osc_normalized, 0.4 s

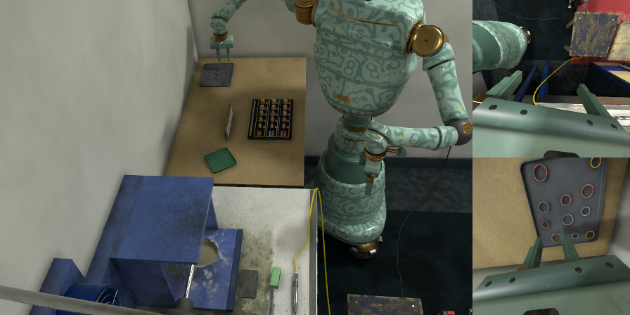R 55 -723 73, 0 1 -100, 61 -79 0, 36. L 414 262 139, 0 0 -100, 93 37 0, 110. Base. Camera 1426 642 1358, -49 -49 -72, -63 77 -10

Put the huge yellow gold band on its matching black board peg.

[-0.096, -0.113, -0.079, 0.000, 0.000, 0.000, 0.35, 0.000, 0.000, 0.000, 0.000, 0.000, 0.000, -1.00, 0.000, 0.000, 0.000]
